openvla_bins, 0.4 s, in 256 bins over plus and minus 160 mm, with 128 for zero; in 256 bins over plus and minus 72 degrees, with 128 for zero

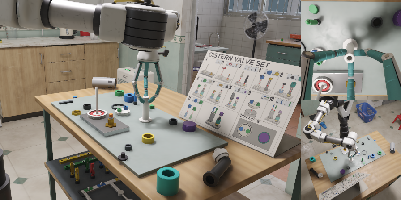R -14 -2 1104, -4 95 31, 11 31 -94, 17, tips 0 -17 199, 10 7 199, -14 8 199. Base. Camera 1240, 3 -95 -31

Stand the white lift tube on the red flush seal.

112 76 111 128 128 128 4 128 128 128 128 127 128 128 128 128 128 128 128
